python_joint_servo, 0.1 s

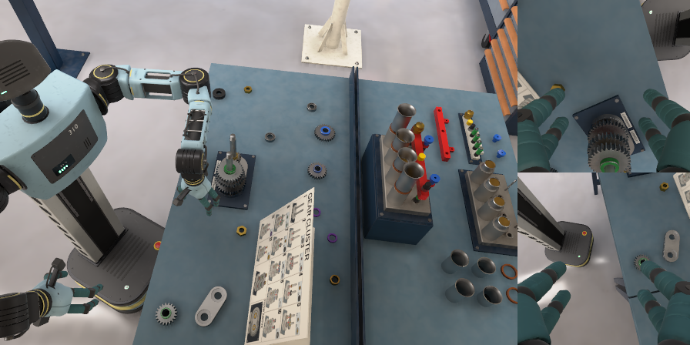R joints 81 71 -56 97 121 -106 26, 421 -290 1164, -10 50 -86, 98 19 0, 79, tips 19 -48 131, 19 48 131, -19 48 131, -19 -48 131. L joints 91 33 -85 96 91 -97 59, 481 112 1035, 0 4 -100, -100 7 0, 84, tips 18 50 131, 19 -50 131, -19 -50 131, -19 50 132. Torso joints 733. Base. Camera 911 -341 2113, -25 49 -83, 87 49 3
right.servo_j([1.419, 1.247, -0.969, 1.697, 2.116, -1.847, 0.448])
right.gripper.move(0.079)
right.move_thumb(0.019, -0.048, 0.131)
right.move_index(0.019, 0.048, 0.131)
right.move_middle(-0.019, 0.048, 0.131)
right.move_ring(-0.019, -0.048, 0.131)
left.servo_j([1.592, 0.576, -1.490, 1.672, 1.580, -1.693, 1.023])
left.gripper.move(0.084)
left.move_thumb(0.018, 0.050, 0.131)
left.move_index(0.019, -0.050, 0.131)
left.move_middle(-0.019, -0.050, 0.131)
left.move_ring(-0.019, 0.050, 0.132)
torso.move(0.733)
base.move(0.000, 0.000, 0.000)

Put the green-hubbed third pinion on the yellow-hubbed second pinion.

right.servo_j([1.416, 1.250, -0.970, 1.700, 2.117, -1.843, 0.445])
right.gripper.move(0.080)
left.servo_j([1.504, 0.502, -1.429, 1.600, 1.595, -1.487, 1.150])
left.gripper.move(0.078)
left.move_thumb(0.018, 0.047, 0.131)
left.move_index(0.019, -0.047, 0.131)
left.move_middle(-0.019, -0.047, 0.131)
left.move_ring(-0.019, 0.048, 0.132)
torso.move(0.734)
